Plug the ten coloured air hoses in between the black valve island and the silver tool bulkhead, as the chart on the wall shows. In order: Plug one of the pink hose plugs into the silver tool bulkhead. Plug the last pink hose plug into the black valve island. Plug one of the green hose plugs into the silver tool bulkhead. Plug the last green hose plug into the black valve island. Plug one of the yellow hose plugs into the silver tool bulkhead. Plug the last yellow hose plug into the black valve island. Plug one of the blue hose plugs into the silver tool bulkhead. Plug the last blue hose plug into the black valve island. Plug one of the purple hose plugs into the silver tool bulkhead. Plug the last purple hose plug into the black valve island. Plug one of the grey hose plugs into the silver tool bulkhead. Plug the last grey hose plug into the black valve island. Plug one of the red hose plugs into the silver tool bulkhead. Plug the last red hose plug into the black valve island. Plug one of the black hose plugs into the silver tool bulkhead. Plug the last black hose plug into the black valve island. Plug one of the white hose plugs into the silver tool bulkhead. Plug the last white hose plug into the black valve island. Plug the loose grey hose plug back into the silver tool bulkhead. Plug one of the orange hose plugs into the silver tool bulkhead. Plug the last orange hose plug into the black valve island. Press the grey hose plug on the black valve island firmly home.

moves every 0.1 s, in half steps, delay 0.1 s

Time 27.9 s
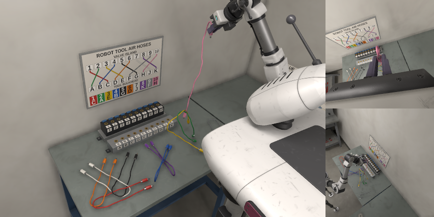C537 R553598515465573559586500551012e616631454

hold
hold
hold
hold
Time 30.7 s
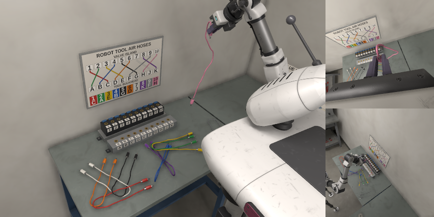C537 R552598514465573559586500552012e616632455

R502502506
hold
hold
hold
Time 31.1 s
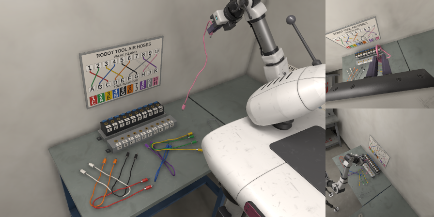C537 R553598515465573559586500551012e615631454

R500502502498500500500
hold
hold
hold
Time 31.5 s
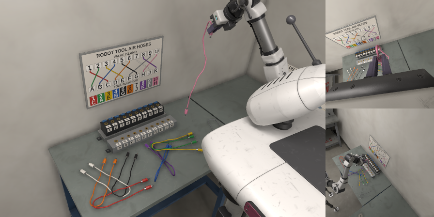C537 R553598515465573558586500551012e615631455

hold
hold
hold
hold
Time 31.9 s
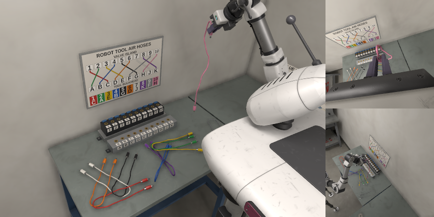C537 R553598515465573558586500551012e615631455

hold
hold
hold
hold
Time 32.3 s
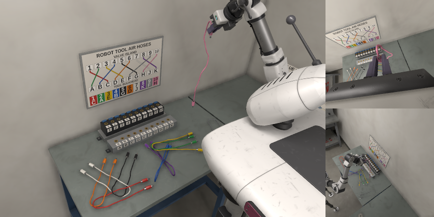C537 R553598515465573558586500551012e615631455

hold
hold
hold
hold
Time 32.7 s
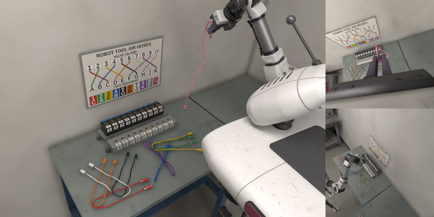C537 R553598515465573558586500551012e615631455

hold
hold
hold
hold
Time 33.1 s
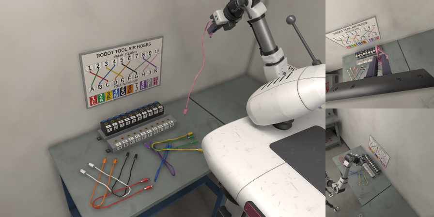C537 R553598515465573558586500551012e615631455

hold
hold
hold
hold
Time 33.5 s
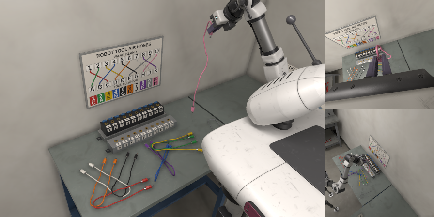C537 R553598515465573558586500551012e615631455

hold
hold
hold
hold
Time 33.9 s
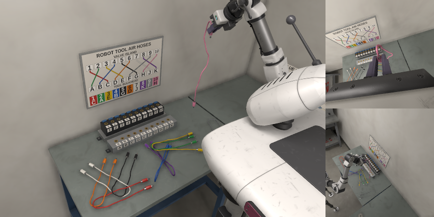C537 R553598515465573558586500551012e615631455

hold
hold
hold
hold
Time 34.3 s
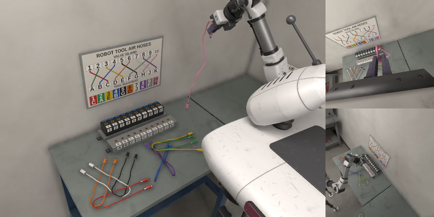C537 R553598515465573558586500551012e615631455

hold
hold
hold
hold
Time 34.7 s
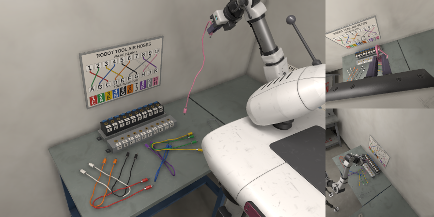C537 R553598515465573558586500551012e615631455

hold
hold
hold
hold
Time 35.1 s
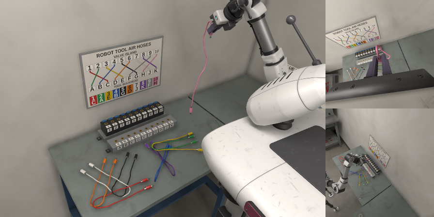C537 R553598515465573558586500551012e615631455

hold
hold
hold
hold
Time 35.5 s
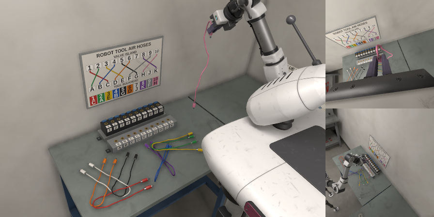C537 R553598515465573558586500551012e615631455

hold
hold
hold
hold
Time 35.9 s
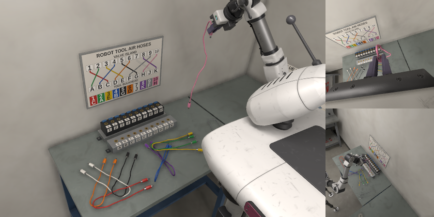C537 R553598515465573558586500551012e615631455

hold
hold
hold
hold
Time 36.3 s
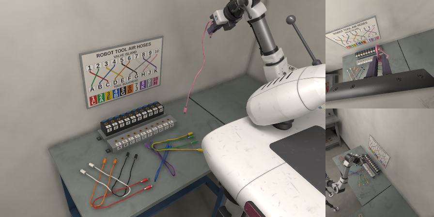C537 R553598515465573558586500551012e615631455

hold
hold
hold
hold
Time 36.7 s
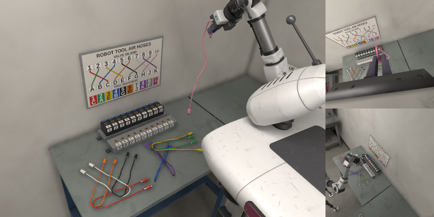C537 R553598515465573558586500551012e615631455

hold
hold
hold
hold
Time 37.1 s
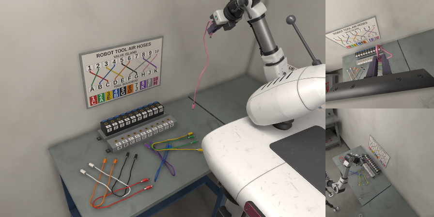C537 R553598515465573558586500551012e615631455

hold
hold
hold
hold
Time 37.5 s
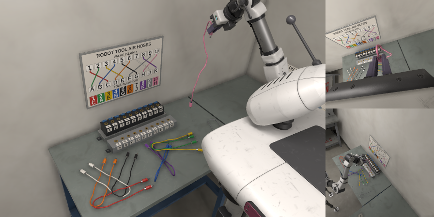C537 R553598515465573558586500551012e615631455

hold
hold
hold
hold
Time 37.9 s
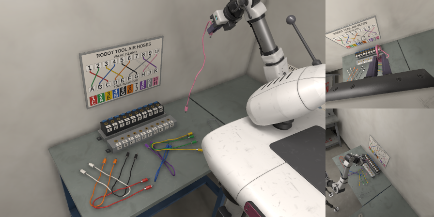C537 R553598515465573558586500551012e615631455

hold
hold
hold
hold
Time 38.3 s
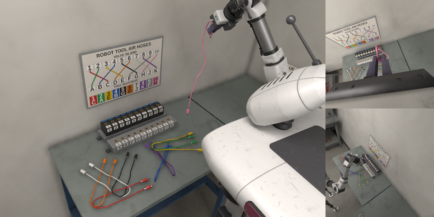C537 R553598515465573558586500551012e615631455

hold
hold
hold
hold
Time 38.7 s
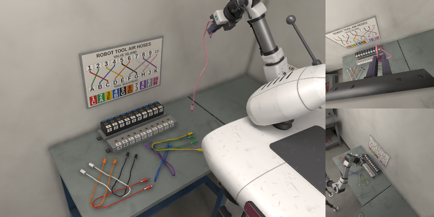C537 R553598515465573558586500551012e615631455

hold
hold
hold
hold
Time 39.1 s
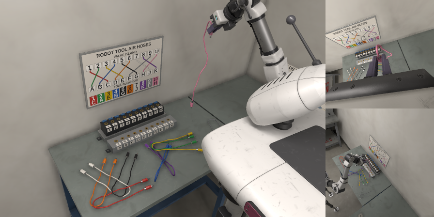C537 R553598515465573558586500551012e615631455

hold
hold
hold
hold
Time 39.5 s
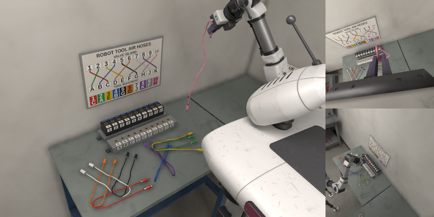C537 R553598515465573558586500551012e615631455

hold
hold
hold
hold
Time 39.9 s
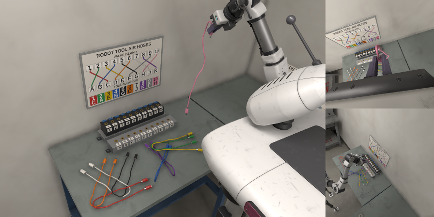C537 R553598515465573558586500551012e615631455

hold
hold
hold
hold
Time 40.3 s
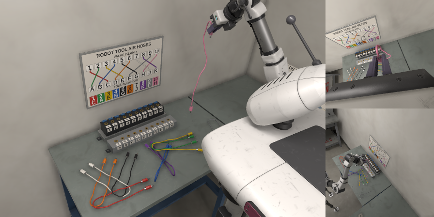C537 R553598515465573558586500551012e615631455

hold
hold
hold
hold
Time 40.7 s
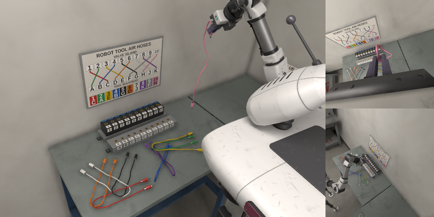C537 R553598515465573558586500551012e615631455

hold
hold
hold
hold
